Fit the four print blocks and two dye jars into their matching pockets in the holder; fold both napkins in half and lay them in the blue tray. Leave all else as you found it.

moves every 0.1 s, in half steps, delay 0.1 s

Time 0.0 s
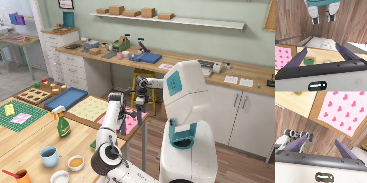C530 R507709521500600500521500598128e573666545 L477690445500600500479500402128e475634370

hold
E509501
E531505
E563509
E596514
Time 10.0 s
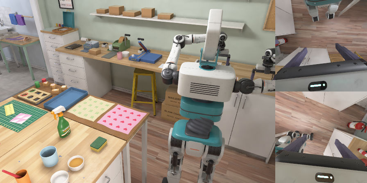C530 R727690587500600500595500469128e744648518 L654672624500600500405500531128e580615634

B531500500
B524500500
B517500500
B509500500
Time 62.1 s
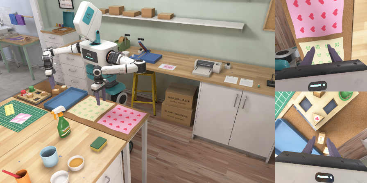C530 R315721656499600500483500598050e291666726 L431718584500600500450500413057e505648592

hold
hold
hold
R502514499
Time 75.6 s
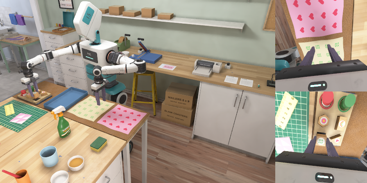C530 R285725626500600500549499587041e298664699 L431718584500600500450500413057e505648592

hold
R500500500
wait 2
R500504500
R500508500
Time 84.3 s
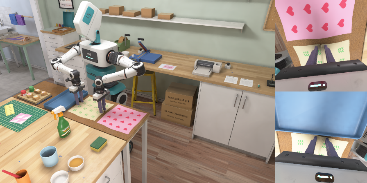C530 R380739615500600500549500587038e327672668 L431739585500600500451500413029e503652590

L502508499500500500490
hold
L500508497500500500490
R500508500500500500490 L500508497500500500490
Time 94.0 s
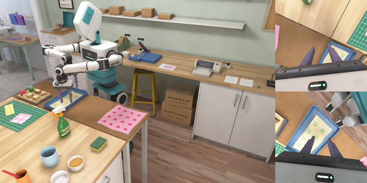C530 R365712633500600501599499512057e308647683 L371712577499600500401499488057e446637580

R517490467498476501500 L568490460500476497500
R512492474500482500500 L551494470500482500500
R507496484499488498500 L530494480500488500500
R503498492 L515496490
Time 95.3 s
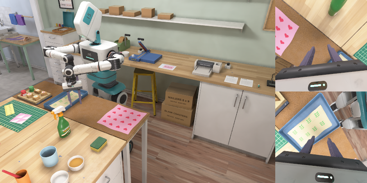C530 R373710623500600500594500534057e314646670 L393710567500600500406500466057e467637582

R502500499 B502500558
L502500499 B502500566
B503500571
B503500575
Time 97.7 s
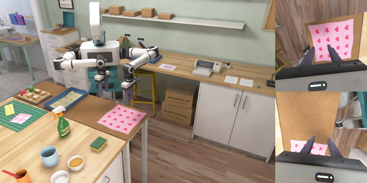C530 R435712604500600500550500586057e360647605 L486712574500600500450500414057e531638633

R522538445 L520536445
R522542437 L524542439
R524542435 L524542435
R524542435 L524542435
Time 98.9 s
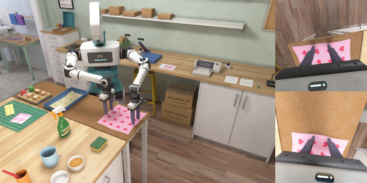C530 R444737579500600501550500586057e375661606 L496737548500600501450500414057e514655620

hold
R500500500
hold
hold
R500506500 L500504500
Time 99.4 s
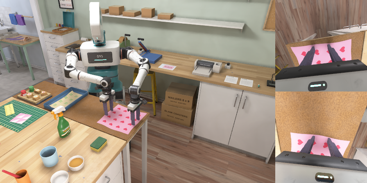C530 R444738579500600500550500586057e375662606 L496738548500600500450500414057e514656620

R500510500 L500508500
R500512500
R500510500 L500504500
hold
R500510500500500500490 L500506500500500500490
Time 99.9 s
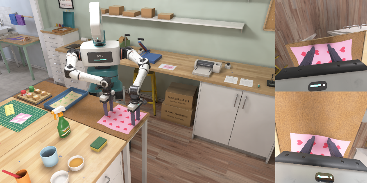C530 R444739579500600500550500586057e375662606 L496738548500600500450500414057e514656620

R500510500500500500490 L500508500500500500490
R498510500500500500490 L498508500500500500490
R498510500500500500490 L500508500500500500490
R498510500500500500490 L500508500502500500490
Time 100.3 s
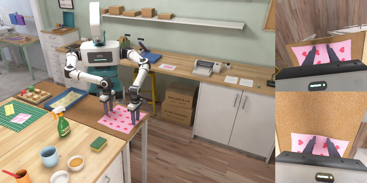C530 R445739579500600500550500587038e375662606 L496738548500600499450500413047e514656620

R498510498500500500490 L500508500502500500490
R498508500500500502490 L498508500
R498508498500500502490 L500508500500500500490
R498510498500500500490 L502510500500500500490
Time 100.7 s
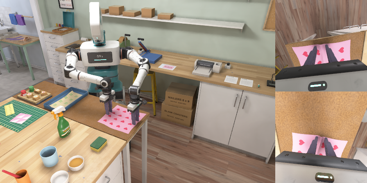C530 R445739579500600500550500587029e375662606 L496738548500600499450500413030e514656620

R498510498502500500490 L502510500502500500490
R498510498502500502490 L502510500502500500490
R500510498500500502490 L500510500500500502490
R500510498500500500490 L500510500500500500490
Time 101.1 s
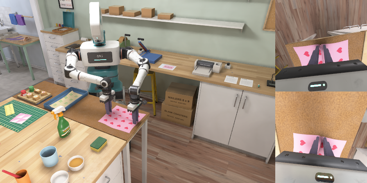C530 R444739579500600500550500587020e375662606 L496738548500600499450499413011e514656620

R500510498500500500490 L502510500502500500494
hold
R498510500500500500495
R498510498500500500495 L500510500500500500500
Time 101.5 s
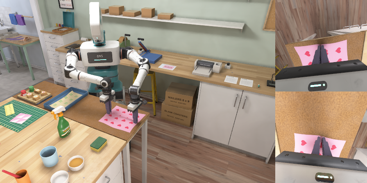C530 R445739579500600500550500587010e375662606 L496739548500600500450500413003e514656620

R498510498500500500495
hold
hold
R500492500 L502492498
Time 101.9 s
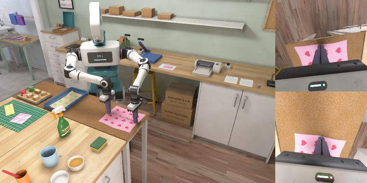C530 R444739579501600499550500587003e375662606 L496739548500600500450500413003e514656620

R500470502 L502470498
R500442502502502500500 L500442498500502500500
R500424504 L498422500
R500416502500502500500 L500414498500502500500
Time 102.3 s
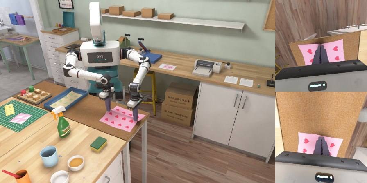C530 R444728579500600500551500586003e374657606 L496728548500600500449500414003e515651620

R500414502 L500416498500502500500
R498414504500502502500 L496414500500502500500
R495416510500504502500 L492416503500502500500
R483422521500506500500 L477422511500506500500
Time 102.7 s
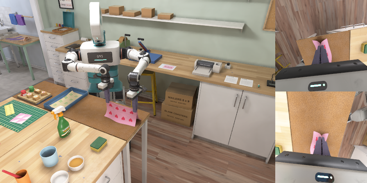C530 R444709580500600499552500585003e374647606 L495709548500600500448500415003e514642621

R470432536502510500500 L461434517500510500500
R457454551502516500500 L438454524500516498500
R450474565500520502500 L426474531500520498500
R447488569502520502500 L420488535502520500500
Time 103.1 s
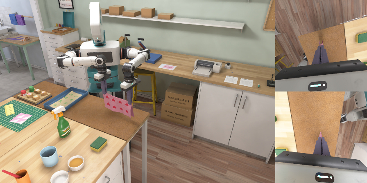C530 R436698591500600499561501579003e363641606 L483698553501600499439500421003e513636622

R445496569502520500500 L419496537502520502500
R448500567502520500500 L422500535500520500500
R452500561502518500500 L426500533500518500500
R463500548502512502500 L442500526500514502500
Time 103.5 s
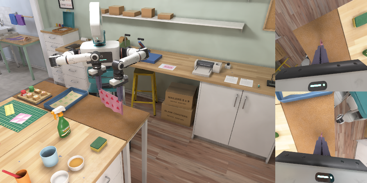C530 R423698606501600499573500568003e350640607 L464697562500600500427500432003e510634622

R476500530502508502500 L461502517500508502500e490490499
R489500515 L481502509500504500500
hold
hold
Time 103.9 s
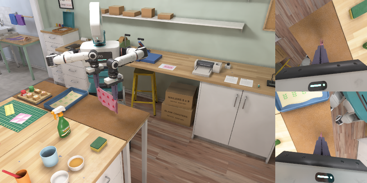C530 R421697609500600499575500567003e347640608 L461697564500600500425500434003e509633621

hold
hold
hold
B500500498
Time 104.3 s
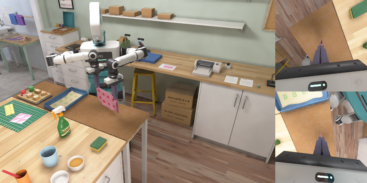C530 R421697609500600500574500567003e347640608 L461697564500600500425500434003e509633621

B500500493
B500500485
B500500477
R498500500500502500500 L498500498 B500500468
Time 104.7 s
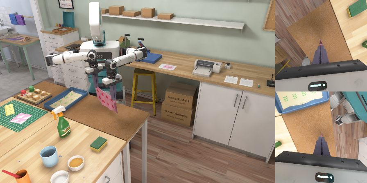C530 R418698609500600500577500564003e343640611 L455697562500600500423500437003e506633618

B500500460
L498500500 B500500453
R498500500 L498500500 B500500447
B500500440
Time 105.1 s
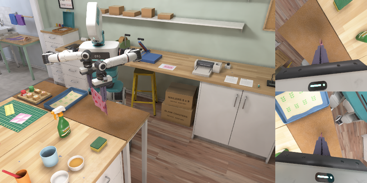C530 R405698610500600500586500552003e332640622 L436697559500600500415500448003e493633607

R498500502 B500500434
L498500500 B500500430
R498500500 B500500426
B500500422
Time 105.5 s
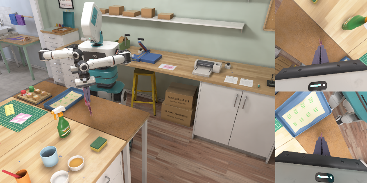C530 R387698615500600500595500533003e317640643 L406698559500600500406500467003e472633594

B500500420
B500500419
B500500418
B500500417
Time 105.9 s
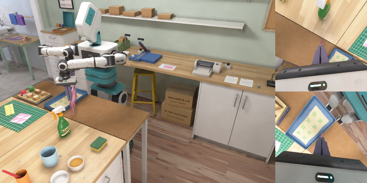C530 R367698626500600500600500508003e307640670 L372698566500600500400500491003e445633584

B500500418
B500500421
B500500424
B500500428
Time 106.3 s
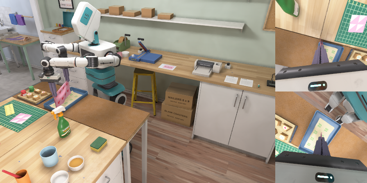C530 R351698641500600500599500484003e303640698 L341698582500600500401500515003e416633582

B500500432
B500500437
B500500442
B500500449
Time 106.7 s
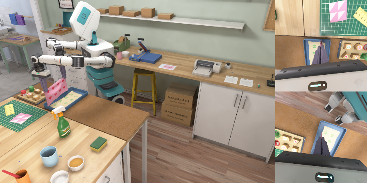C530 R341698657500600500593500464003e305640721 L318698602500600500407500536003e394633585

L501500498 B500500456
B500500464
R503500499 B500500472
B500500480
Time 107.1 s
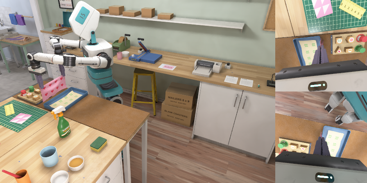C530 R337698665500600500589500454003e309640734 L309698612500600500411500545003e381633588

R501500498 L501500498 B500500488
L502500496
hold
hold
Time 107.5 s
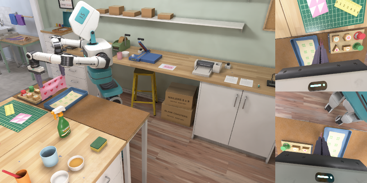C530 R337698666500600500588500453003e309640736 L308698614500600500412500547003e379633589

hold
hold
R500500500 L500500500
R501506498 L501506498
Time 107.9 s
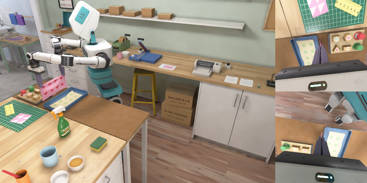C530 R336698666500600500588500453003e309640736 L308698614500600500412500547003e379633589

R504524495 L505524494
R511540490500498500500 L515542487500498500500
R522550481 L526550481
R537550477 L538550475
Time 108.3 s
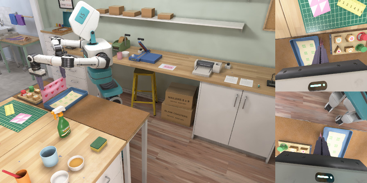C530 R339705664500600500589500454003e309643733 L311705611500600500411500546003e382636585

R550544472 L551544470
R558538469 L560538470
R562536469 L561536468
R560538470 L560538470
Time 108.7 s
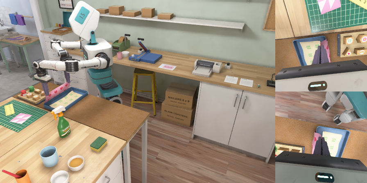C530 R351714658499600500589501454003e312647722 L323714605499600500411500546003e392639575

R554542472 L555542470
R549544474 L552544473
R546546477 L546546477
R540548479 L540548479
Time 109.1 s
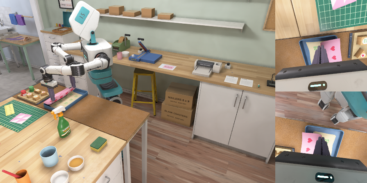C530 R362724652499600500589501454003e316652711 L335724599500600500411500546003e403644569

R537546482 L535548481
R533540484 L532542484
R529530485 L528530486
R523522488 L523520488
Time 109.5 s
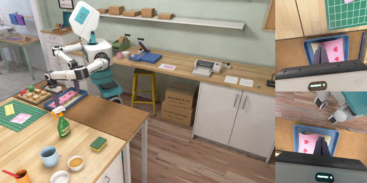C530 R370733648499600500589501454003e320656704 L342733595500600500411500546003e409648566

R520518489 L520518489e515498496
R517514492 L517516492e512496497
R508508497 Le508502497
R503502499
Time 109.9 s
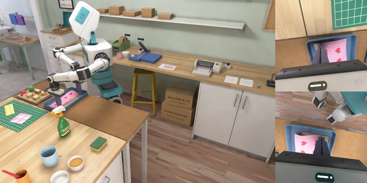C530 R373735646500600500589500454003e322658701 L345735594500600500411500546003e412648565

hold
hold
R500498500500500500527 L501498498500500500527
R500496500
R500496500 L498496499
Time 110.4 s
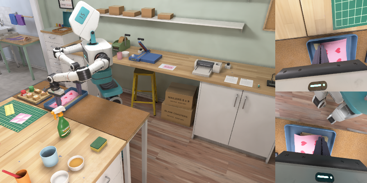C530 R373735646500600500589500454003e322658701 L345735593500600500411500546013e412648565

R500496500 L498496499
L500496500
R498498499
R500498500 L500498500
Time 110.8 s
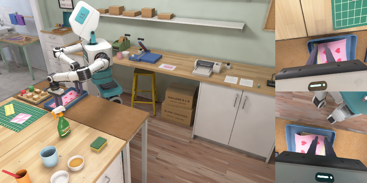C530 R373735646500600500589500454030e322658701 L345734593500600500411500546030e412648565

R500498500
hold
hold
R500484500 L500494500
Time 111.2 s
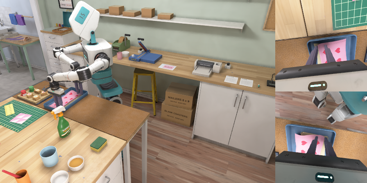C530 R373734646500600500589500454030e322657701 L345734593500600500411500546030e412648565

R500464500 L500486500
R500440500 L500478500
R498426505 L502472501
R482426525 L500466500
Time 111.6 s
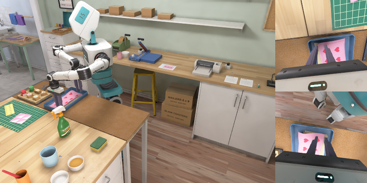C530 R372722647500600500589500454030e322651702 L345730593500600500411500546030e413646565

R465438548 L500460500
R450458567 L499454502
R442476579 L503448499
R440484585 L510448493
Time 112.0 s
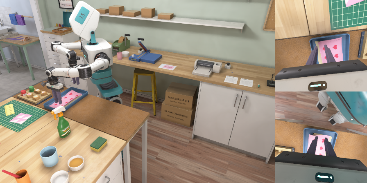C530 R361712662500600499589500454030e314647717 L345719593499600500411500546030e414643565

R440484585501498498540 L517452486
R440484585 L529462480
R440486585 L536470474501500498540
R440484585 L540474470
